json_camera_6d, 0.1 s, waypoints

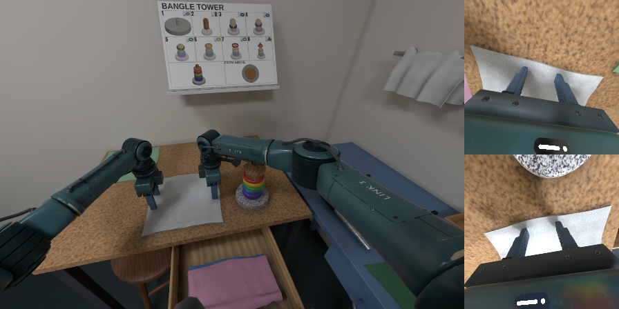R -69 132 652, 0 82 57, 20 56 -81, 54. L -274 159 618, -1 83 56, -20 -55 81, 55. Base. Head -12 35. Camera 1304, 0 -82 -57
{"right": {"position": [-0.069, 0.132, 0.652], "rotation": [0.980, -0.113, 0.164, 0.199, 0.558, -0.805], "gripper": 0.054}, "left": {"position": [-0.274, 0.159, 0.618], "rotation": [-0.981, 0.104, -0.166, -0.196, -0.546, 0.815], "gripper": 0.055}, "base": [0.000, 0.000, 0.000], "head": [-0.208, 0.609]}

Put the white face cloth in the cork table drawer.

{"right": {"position": [-0.070, 0.139, 0.658], "rotation": [0.977, -0.121, 0.173, 0.211, 0.555, -0.805], "gripper": 0.054}, "left": {"position": [-0.274, 0.166, 0.623], "rotation": [-0.981, 0.104, -0.166, -0.196, -0.546, 0.815], "gripper": 0.055}, "base": [0.000, -0.001, 0.000], "head": [-0.208, 0.611]}
